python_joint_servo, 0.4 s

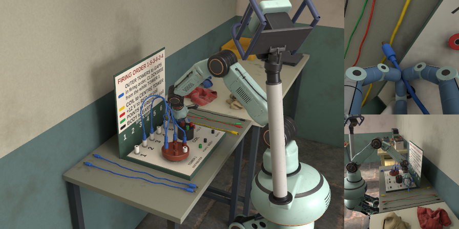R joints 11 34 93 -43 41 -69, 521 -230 34, 6 -50 -86, 0 86 -50, 4, tips 0 -10 133, 10 4 134, -9 4 134. Torso joints 193. Base. Camera -289 1432 1048, 41 -78 -47, -88 -47 0
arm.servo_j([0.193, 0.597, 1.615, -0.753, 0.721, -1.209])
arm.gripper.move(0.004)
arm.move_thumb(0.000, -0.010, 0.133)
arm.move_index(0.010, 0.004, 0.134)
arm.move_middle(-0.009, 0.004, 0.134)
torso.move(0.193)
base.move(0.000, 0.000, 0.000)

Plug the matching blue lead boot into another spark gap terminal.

arm.gripper.move(0.000)
arm.move_thumb(0.000, -0.004, 0.131)
arm.move_index(0.002, 0.001, 0.130)
arm.move_middle(-0.001, 0.001, 0.130)
